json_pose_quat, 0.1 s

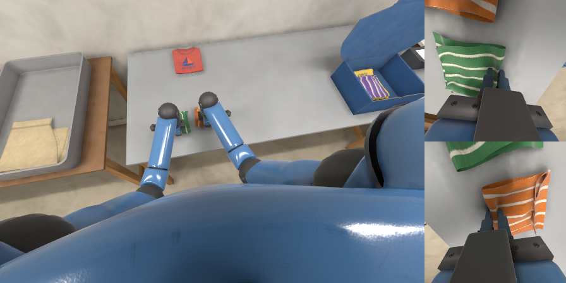R 526 -81 815, 12 0 -99, 99 -10 12, 15. L 507 78 814, 12 0 -99, -99 6 -12, 14. Base. Camera 87 -12 1594, 39 -8 -92, -20 -98 0
{"right": {"position": [0.526, -0.081, 0.815], "rotation": [0.041, 0.741, 0.669, 0.045], "gripper": 0.015}, "left": {"position": [0.507, 0.078, 0.814], "rotation": [0.044, -0.685, 0.726, -0.042], "gripper": 0.014}, "base": [0.000, 0.000, 0.000]}

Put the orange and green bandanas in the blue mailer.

{"right": {"position": [0.526, -0.081, 0.812], "gripper": 0.012}, "left": {"position": [0.507, 0.078, 0.812], "rotation": [0.045, -0.685, 0.726, -0.042], "gripper": 0.011}}
